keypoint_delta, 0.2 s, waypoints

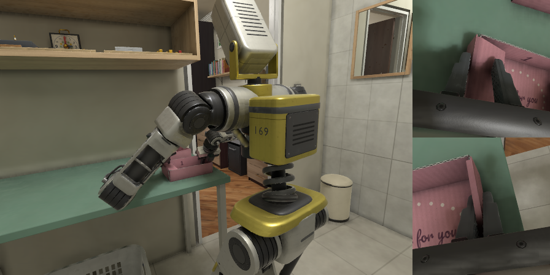R -32 350 1040, -27 77 58, 91 0 42, 7. L -216 312 955, -11 72 69, 88 -25 40, 29. Base. Camera 372, -1 20 98, 100 5 0

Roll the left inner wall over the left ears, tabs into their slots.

R501516499493494504501494508 L511510506476512489484499493 B500500500
